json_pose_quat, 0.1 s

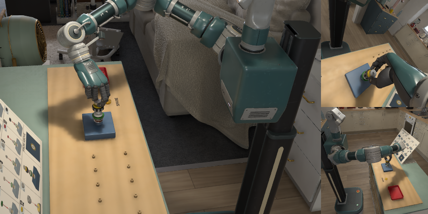R 512 -55 127, -1 -1 -100, -62 78 0, 21, tips 15 28 124, 24 64 126, 6 64 125, -10 41 66, -22 39 59. Base. Camera 504 1054 894, -14 -80 -58, -99 13 7
{"arm": {"position": [0.512, -0.055, 0.127], "rotation": [0.005, 0.328, -0.945, 0.002], "gripper": 0.021, "thumb": [0.015, 0.028, 0.124], "index": [0.024, 0.064, 0.126], "middle": [0.006, 0.064, 0.125], "ring": [-0.010, 0.041, 0.066], "little": [-0.022, 0.039, 0.059]}, "base": [0.000, 0.000, 0.000]}

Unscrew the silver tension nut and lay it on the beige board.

{"arm": {"position": [0.512, -0.054, 0.126], "rotation": [0.001, 0.321, -0.947, 0.002], "gripper": 0.016, "thumb": [0.015, 0.033, 0.124], "index": [0.024, 0.061, 0.126], "middle": [0.006, 0.062, 0.125], "little": [-0.021, 0.039, 0.059]}}
